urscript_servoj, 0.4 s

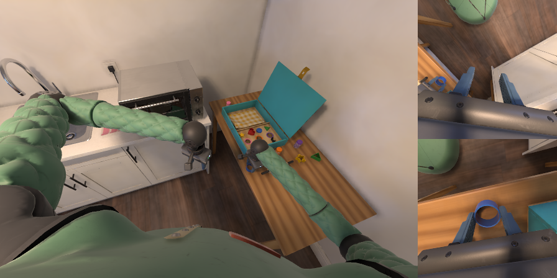R joints 16 31 -43 106 33 -96 106, 599 -156 25, 0 0 -100, 87 49 0, 48. L joints 67 48 -95 140 62 -87 76, 442 121 263, 0 0 -100, 30 95 0, 50. Torso joints 921. Base. Camera 135 14 872, 59 11 -80, 18 -98 0
servoj([0.2756, 0.5361, -0.7542, 1.8551, 0.5721, -1.6697, 1.8544]) # right
rq_move(145) # right
servoj([1.1617, 0.8389, -1.6641, 2.4376, 1.0829, -1.5252, 1.3215]) # left
rq_move(139) # left
set_torso([0.921])
set_base([0.000, 0.000, 0.0000])

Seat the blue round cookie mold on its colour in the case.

servoj([0.2895, 0.5435, -0.7326, 1.9144, 0.5958, -1.7349, 1.8698]) # right
rq_move(167) # right
set_base([0.000, 0.000, 0.0001])
